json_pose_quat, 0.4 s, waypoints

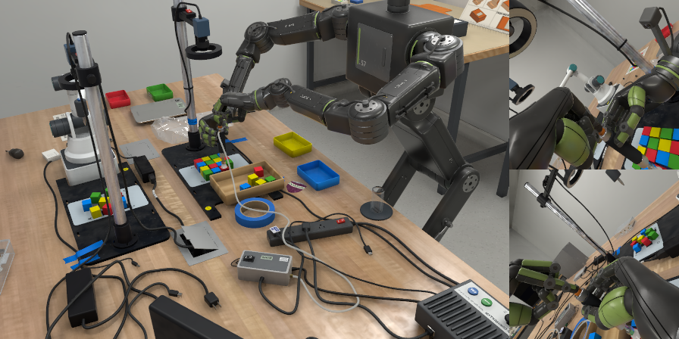R 564 -127 144, 4 100 -2, 100 -4 6, 18, tips 15 28 125, 21 61 126, 4 60 125, -12 59 121, -28 57 109. L 560 -117 181, 50 -26 -83, -54 66 -53, 0, tips 21 -44 80, 17 -48 125, 6 -44 74, -10 -40 66, -22 -39 60. Base. Camera 1064 1195 846, -36 -78 -51, -89 44 -5
{"right": {"position": [0.564, -0.127, 0.144], "rotation": [0.470, -0.502, -0.509, -0.518], "gripper": 0.018, "thumb": [0.015, 0.028, 0.125], "index": [0.021, 0.061, 0.126], "middle": [0.004, 0.060, 0.125], "ring": [-0.012, 0.059, 0.121], "little": [-0.028, 0.057, 0.109]}, "left": {"position": [0.560, -0.117, 0.181], "rotation": [0.193, -0.350, 0.890, -0.220], "gripper": 0.000, "thumb": [0.021, -0.044, 0.080], "index": [0.017, -0.048, 0.125], "middle": [0.006, -0.044, 0.074], "ring": [-0.010, -0.040, 0.066], "little": [-0.022, -0.039, 0.060]}, "base": [0.000, 0.000, 0.000]}

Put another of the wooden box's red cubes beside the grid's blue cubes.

{"right": {"position": [0.564, -0.127, 0.147], "rotation": [0.470, -0.502, -0.508, -0.518], "gripper": 0.003, "thumb": [0.015, 0.043, 0.121], "index": [0.021, 0.056, 0.124], "middle": [0.004, 0.054, 0.123], "ring": [-0.012, 0.058, 0.121], "little": [-0.028, 0.058, 0.109]}, "left": {"thumb": [0.022, -0.044, 0.081], "little": [-0.022, -0.038, 0.060]}}
